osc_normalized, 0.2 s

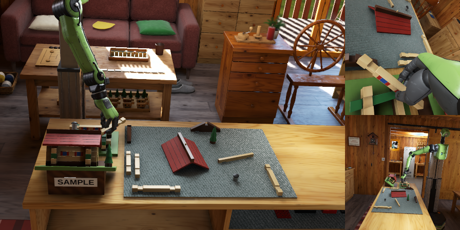R 97 -582 97, -18 5 -98, 75 -64 -17, 14, tips 15 32 124, 23 61 125, 6 60 125, -11 42 56. Base. Camera 167 -2123 1036, 11 87 -49, 99 -8 8

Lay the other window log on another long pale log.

[-0.149, -0.031, -0.009, -0.072, 0.015, -0.384, 1.00, 0.000, 0.000, 0.000, 0.000, 0.000, 0.000, 0.000, 0.000, 0.000, 0.000, 0.000, 0.000, 0.000, 0.000, 0.000]
